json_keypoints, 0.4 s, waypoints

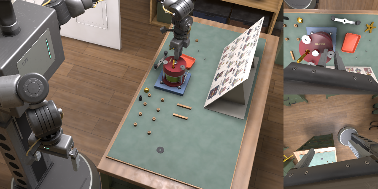R 440 -371 458, 0 0 -100, -99 -10 0, 110. L 551 505 160, 0 0 -100, 19 98 0, 22. Base. Camera 868 -813 1418, -23 61 -76, 93 37 2
{"right": {"points": [440.1, -370.7, 578.0, 504.9, -364.2, 458.1, 375.7, -377.7, 457.9]}, "left": {"points": [550.9, 505.1, 280.3, 554.8, 525.5, 160.3, 546.7, 484.6, 160.3]}, "base": [0.0, 0.0, 0.000]}

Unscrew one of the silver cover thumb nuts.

{"right": {"points": [440.5, -370.3, 578.0, 505.3, -363.2, 458.2, 376.2, -378.0, 457.9]}, "left": {"points": [550.2, 505.0, 279.5, 538.4, 516.5, 159.5, 561.8, 493.2, 159.6]}, "base": [-0.1, 0.0, 0.000]}
